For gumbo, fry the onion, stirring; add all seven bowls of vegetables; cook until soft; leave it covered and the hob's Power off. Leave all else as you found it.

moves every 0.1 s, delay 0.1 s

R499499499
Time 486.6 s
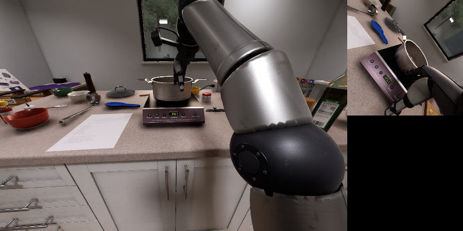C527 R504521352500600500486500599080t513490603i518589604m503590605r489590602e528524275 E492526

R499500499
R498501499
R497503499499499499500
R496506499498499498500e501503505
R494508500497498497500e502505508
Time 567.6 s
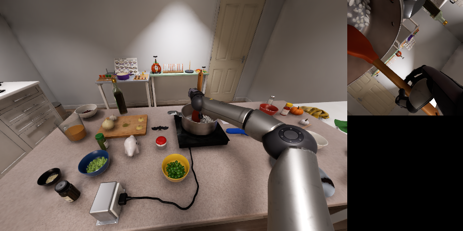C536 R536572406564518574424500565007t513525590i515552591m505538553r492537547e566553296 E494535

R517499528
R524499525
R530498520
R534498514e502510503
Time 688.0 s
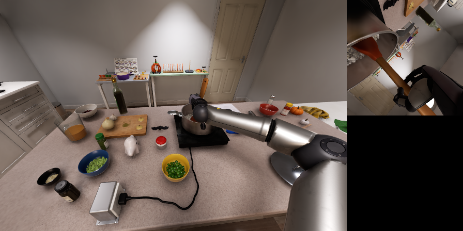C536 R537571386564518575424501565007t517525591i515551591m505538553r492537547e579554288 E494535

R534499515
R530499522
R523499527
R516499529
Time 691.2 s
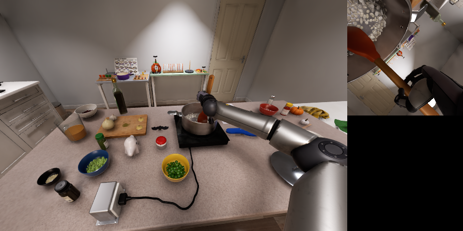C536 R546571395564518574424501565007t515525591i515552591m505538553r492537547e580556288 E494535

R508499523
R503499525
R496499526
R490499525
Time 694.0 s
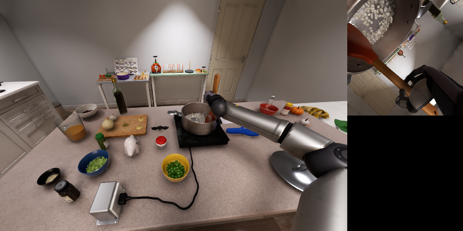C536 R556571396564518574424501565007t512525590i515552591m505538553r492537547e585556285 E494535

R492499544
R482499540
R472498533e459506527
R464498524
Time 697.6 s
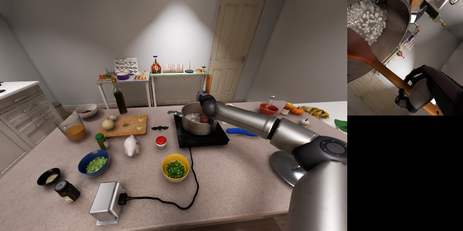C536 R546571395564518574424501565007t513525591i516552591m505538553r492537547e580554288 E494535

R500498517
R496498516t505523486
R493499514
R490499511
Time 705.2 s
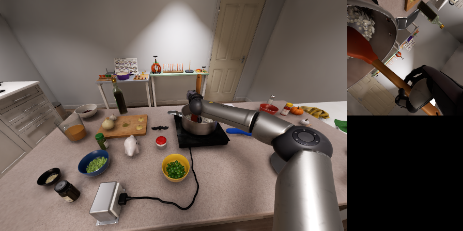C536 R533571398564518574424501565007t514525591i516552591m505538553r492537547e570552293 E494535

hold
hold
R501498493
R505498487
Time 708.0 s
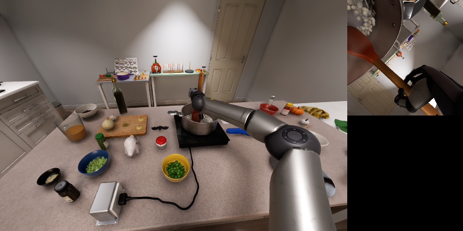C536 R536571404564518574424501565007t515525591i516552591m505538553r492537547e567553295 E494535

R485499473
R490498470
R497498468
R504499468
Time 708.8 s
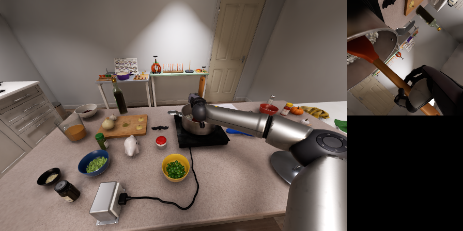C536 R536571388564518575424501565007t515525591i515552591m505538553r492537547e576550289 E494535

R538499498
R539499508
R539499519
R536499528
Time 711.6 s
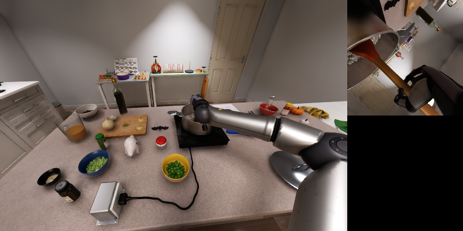C536 R538571385564518575424500565007t516525591i515552591m505538553r492537547e579550286 E494535

R535499522
R530499528
R521499532
R514499534
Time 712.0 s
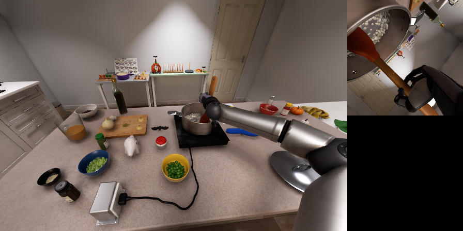C536 R549571391564518574424501565007t516525591i515552591m505538553r492537547e583552284 E494535

R504499534
R497499531
R489498527
R483499521
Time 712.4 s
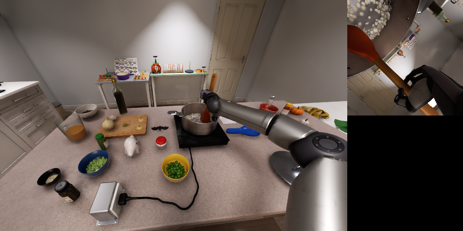C536 R551571402564518574424501565007t516525591i515552591m505538553r492537547e578552289 E494535

R478498515
R476499509
R475498502
R475499496e491501505
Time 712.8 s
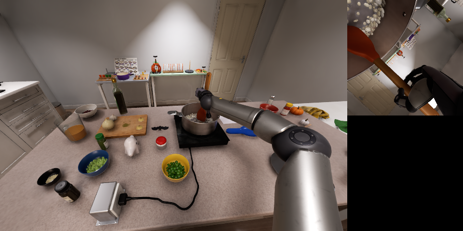C536 R545571407564518574424501565007t516525591i515552591m505538553r492537547e570553293 E494535

R477498491
R480499487
R483498484
R486498482
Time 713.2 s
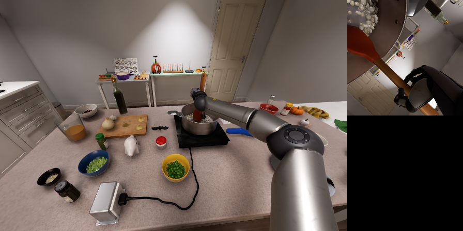C536 R539572405564518574424501565007t516525591i515552591m505538553r492537547e568552295 E494535

R490498481
R494499481
R496499486
hold
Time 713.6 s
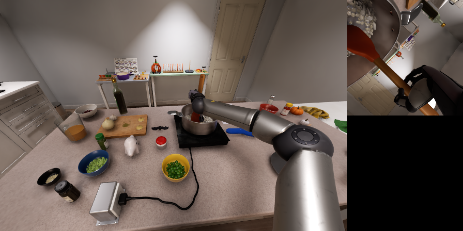C536 R536571399564518574424501565007t516525591i515552591m505538553r492537547e570551293 E494535

R498499496
hold
hold
hold
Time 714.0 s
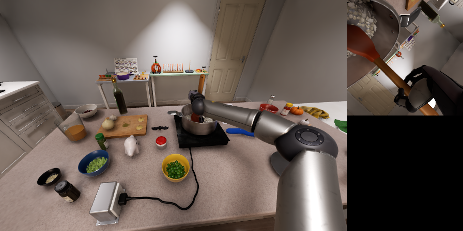C536 R536571398564518574424501565007t516525591i515552591m505538553r492537547e571551292 E494535

hold
hold
hold
hold
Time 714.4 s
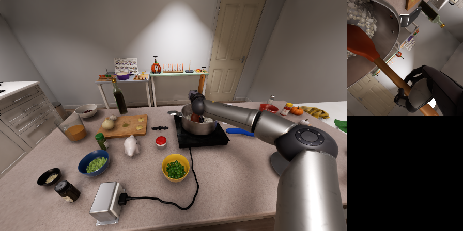C536 R536571398564518574424501565007t516525591i515552591m505538553r492537547e571551292 E494535

hold
R500492499
R501482499
R503465500
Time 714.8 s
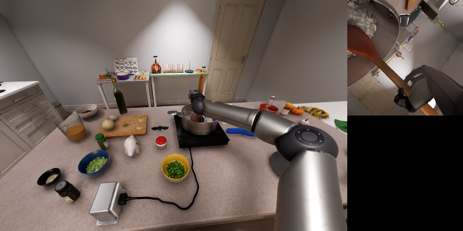C536 R536571398564518574424501565007t516525591i515552591m505538553r492537547e571551292 E494535

R505450500
R507437500e495480490
R508432497500500501500
R509438486498501504500
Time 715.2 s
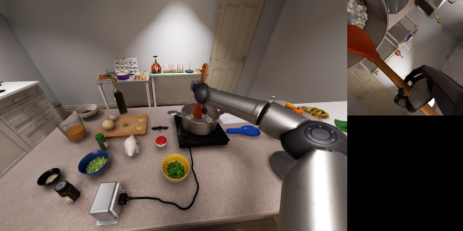C536 R538556399565518574424501565007t516525591i515552591m505538553r492537547e569546290 E494535

R510449471495502507500
R511465454492503511500
R511480443489504514500
R513499440487505517500e534497469
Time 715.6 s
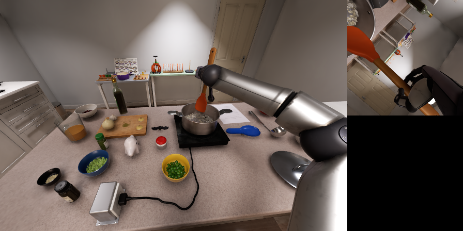C536 R541541390564527572426498567007t516525591i515552591m505538553r492537547e571539284 E494535

R515515443486506518500e536506472
R518531449485506519500e537515475
R520543454485506519500e537521476
R522551458485506519500t501523486i505477482e537527477
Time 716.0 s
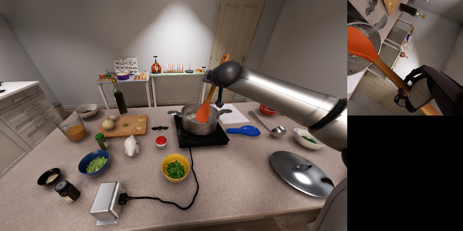C536 R546547373561548563430495571007t516525591i515552591m505538553r492537547e582539275 E494535

R523554459485506519500e536531477
R524555460485506519500e534535477
R524555460485506519500
R524555461485506519500
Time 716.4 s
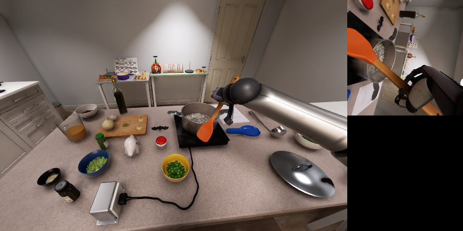C536 R554564360552569550436493577007t514525591i515552591m505538553r492537547e593548268 E494535

R524556461485506519500
R524556463485506519500
R525557464485506519500
R526557465485506519500
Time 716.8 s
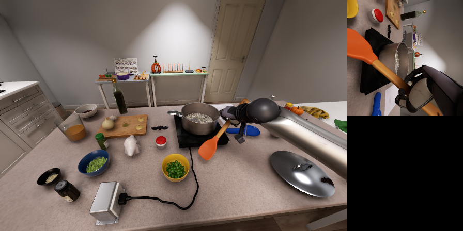C536 R561582348539585535443493582007t514525591i515552591m505538553r492537547e603562260 E494535

R526558467485506518500
R527559469486505518500
R528560470486505518500
R529560471486505518500
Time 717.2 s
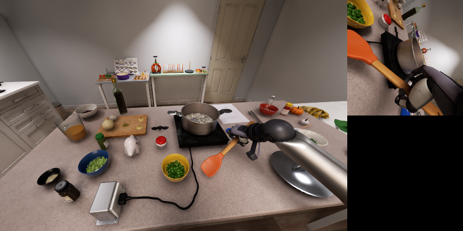C536 R570600338523595519449495586007t514525591i515552591m505538553r492537547e608579250 E494535

R529560472486505517500
R526558476488505515500
R522555480490504512500
R514549487493503508500
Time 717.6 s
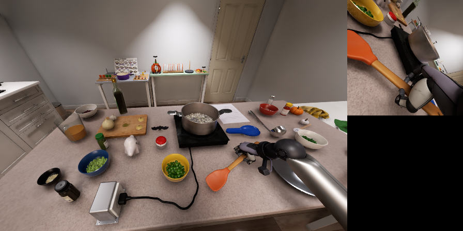C536 R578619329506600505454499589007t514525591i515552591m505538553r492537547e607594240 E494535

R507543492
R503536497
R500532499
R500525500
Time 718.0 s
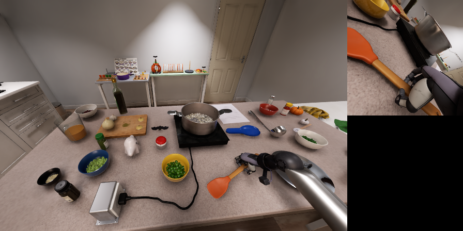C536 R581633327501600500456500590007t514525591i515552591m505538553r492537547e606599235 E494535

R499519500t502518491i504481488
R499512500t501507498i501493497
Rt500499500i500501500
Rt500498500i500502500
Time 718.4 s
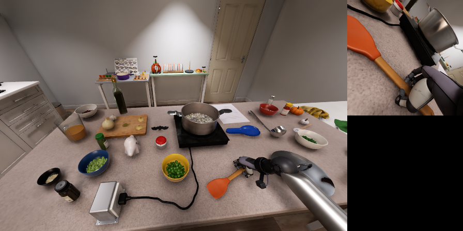C536 R581639326501600500456501590008t513524591i515552592m505538553r492537547e606600234 E494535

Rt500497499i500502499
R499500500t500496500i500503500
Rt499490499i498512499m500499504r500498503
Rt500491500m500500505r500498505
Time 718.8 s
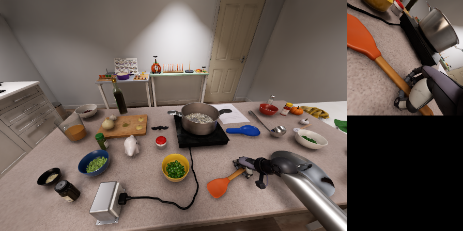C536 R581639327501600500456501590013t513520591i515556592m505538553r492537547e606600234 E494535

Rt500495500i499508500m500500505r500498506
Ri500502500m500500505r500499505
R499498500m500499504r500499504
R499494500i500499500m500499504
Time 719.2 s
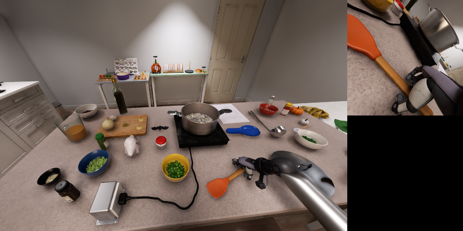C536 R581639326501600500456501590025t513514591i513566592m505537559r492534554e606600234 E494535

R499486500
R499471500
R499457500
R497443500
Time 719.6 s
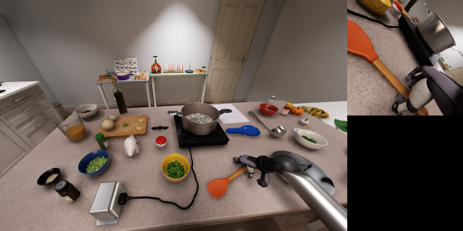C536 R581634326501600500456500590024t513514591i513565591m505536562r492533555e606599234 E494535

R493435501
R484435501501499501500
R474439502503498502500
R460446504504497503500
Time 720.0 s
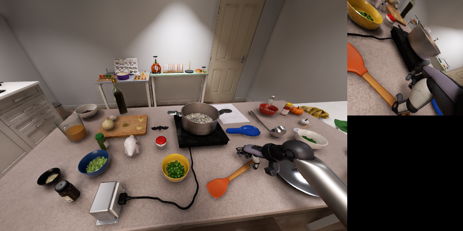C536 R579615327500600500455500590024t513514591i513565591m505536562r492533555e607595238 E494535

R449452505505497503500
R441456506506496504500
R437459506506496504500
R436459506506496505500
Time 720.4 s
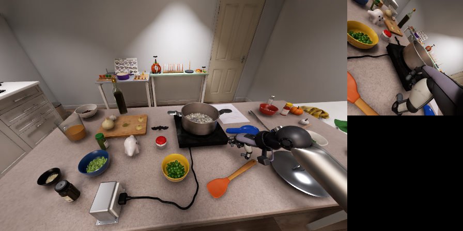C536 R564600329497600506453493588024t513514591i513565591m505536562r492533555e608587244 E494535

R435460506506496505500
R435460505506496505500
R435460506507495504500
R435460506507495504500
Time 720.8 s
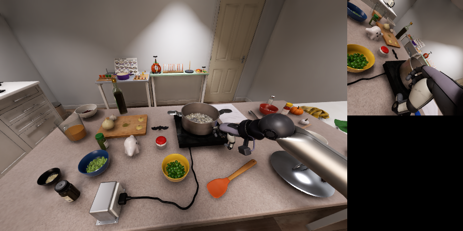C536 R546589330492599511450487585024t513514591i513565591m505536562r492533555e607574252 E494535

R435461506507495505500
R435461506507496505500
R435460506507496505500
R435460506507496505500
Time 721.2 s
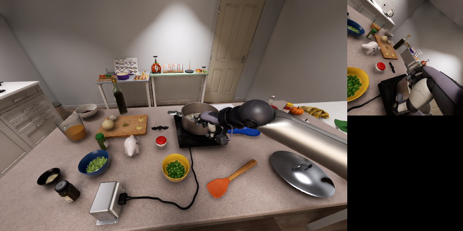C536 R524575333487597519446477581024t513514591i513565591m505536562r492533555e601559261 E494535

R434460506506496505500
R434461505506496505500
R435460505506496504500
R435460506507495504500
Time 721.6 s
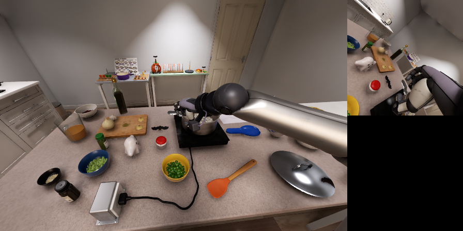C536 R504563335481595524444469577024t513514591i513565591m505536562r492533555e591544268 E494535

R435460506507495504500
R436462506507496505500
R440464505506496505500e456477515
R451471504505497504500e464484512
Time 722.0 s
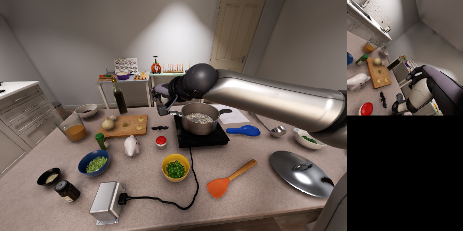C536 R484551337476592530442462572024t513514591i513565591m505536562r492533555e577533273 E494535

R464478503504497503500e473490510
R478487501e484494505
Re492497502
hold
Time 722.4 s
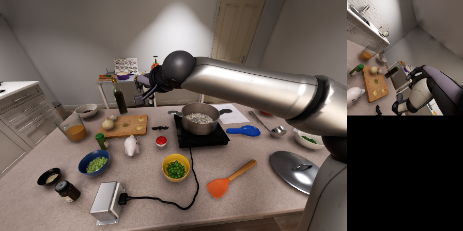C536 R473544338472590532441457569024t513514591i513565591m505536562r492533555e567529277 E494535

hold
R499499500
hold
hold
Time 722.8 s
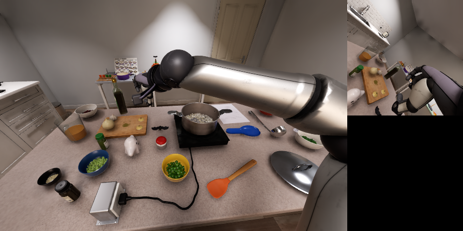C536 R473544338472590533441457569024t513514591i513565591m505536562r492533555e566528277 E494535

B499503500
B498508500
B497514500
B495520500
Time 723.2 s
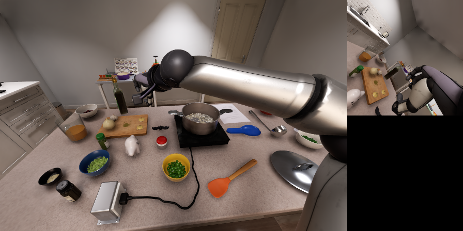C536 R473544338472590532442457569024t513514591i513565591m505536562r492533555e566528277 E494535

B493526500
B492532500
B491537500
B490542500
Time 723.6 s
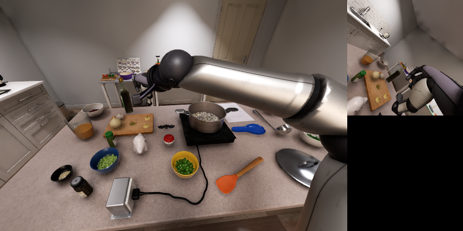C536 R473544338472590533441457569024t513514591i513565591m505536562r492533555e567528278 E494535

B489546500
B488551500
B487555500
B485559500
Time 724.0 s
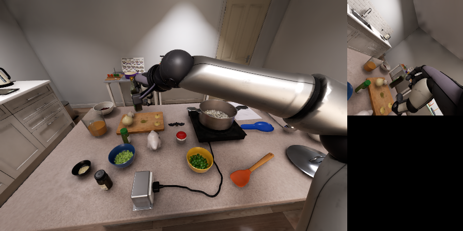C536 R473544338472590533441457569024t513514591i513565591m505536562r492533555e568528278 E494535

B484562500
B484565500
B484568500
B483570500
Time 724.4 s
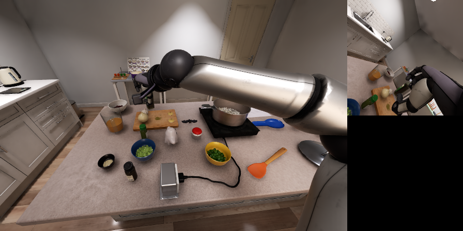C536 R473544338472590533441457569024t513514591i513565591m505536562r492533555e569528278 E494535

B482572500
B482573500
B482574500
B482574500
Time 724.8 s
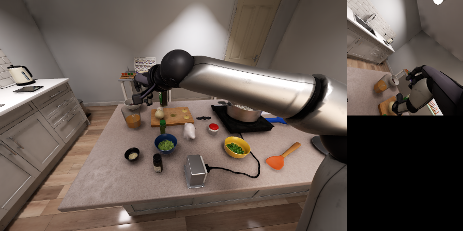C536 R473544338472590533441457569024t513514591i513565591m505536562r492533555e570528278 E494535

B482574500
B482574500
B482573500
B483571500
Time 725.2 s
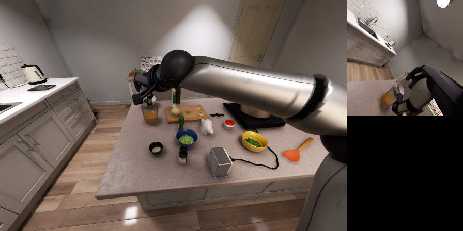C536 R473544338472590533441457569024t513514591i513565591m505536562r492533555e570528278 E494535

B483568500
B484565500
B485563500
B486560500
